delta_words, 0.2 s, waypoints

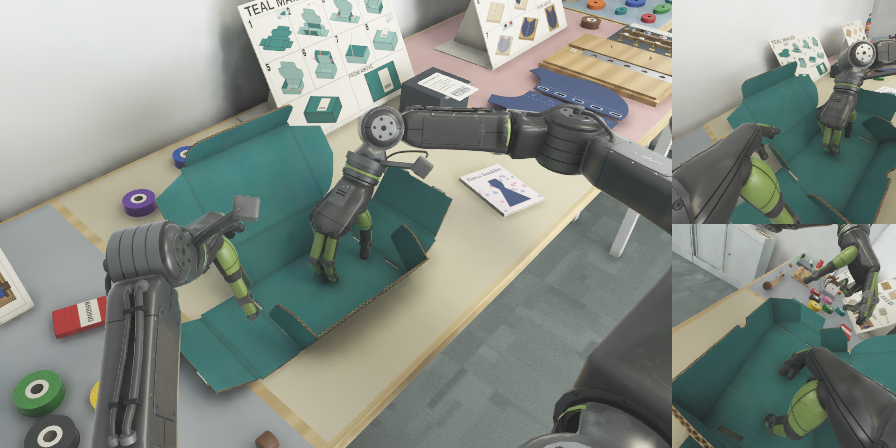R 27 652 672, 10 99 -11, -74 -1 -68, 58, tips 16 9 124, 23 82 125, 7 82 123, -10 41 63, -21 40 56. L -112 548 553, 42 88 21, 31 8 -95, 96, tips 9 28 115, 23 -119 118, 4 -123 122, -13 -81 108, -21 -39 59. Base. Camera 669, 1 65 76, 100 -2 0

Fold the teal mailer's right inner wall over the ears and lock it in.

R right 4 down 19 away 1 tipright 1 close 3t499503501i500500500m499500502r500500501l500500500 L left 7 down 3 away 3 tipaway 4 ccw 4 tipright 8t500502499i500499500m500500500r500495503l500500500 B500500500
